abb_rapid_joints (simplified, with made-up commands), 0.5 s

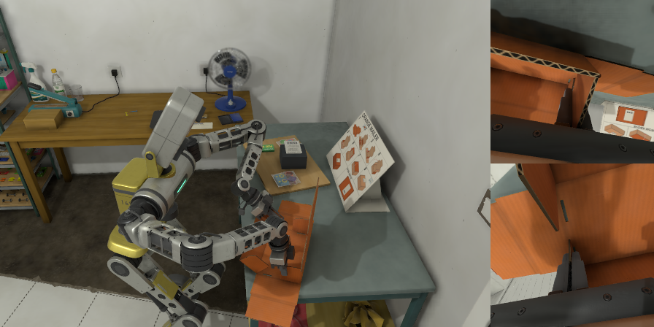R joints 107 26 -113 87 -83 70 -121, 527 -111 51, 19 0 -98, 0 100 0, 2. L joints 98 41 -113 133 -151 81 -75, 460 130 55, 79 0 -61, -1 100 -1, 2. Torso joints 274. Base. Camera 633 -968 1131, -22 78 -59, 96 28 0
T_ROB_R: MoveAbsJ [107.1,25.7,-113.3,87.3,-83.1,69.5,-121.0], v10, fine, tool0;
T_ROB_R: g_MoveTo 2.3;
T_ROB_L: MoveAbsJ [97.7,41.2,-113.4,132.8,-151.3,80.8,-74.6], v10, fine, tool0;
T_ROB_L: g_MoveTo 2.5;
Set_torso [274.4];
Set_base [0.0,0.0,0.0];

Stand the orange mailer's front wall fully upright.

T_ROB_R: MoveAbsJ [106.8,25.6,-113.4,87.1,-83.3,69.3,-120.9], v10, fine, tool0;
T_ROB_R: g_MoveTo 0.3;
T_ROB_L: MoveAbsJ [100.5,37.9,-108.2,111.8,-111.1,70.6,-100.4], v200, fine, tool0;
T_ROB_L: g_MoveTo 0.4;
Set_base [-0.2,-0.1,0.0];
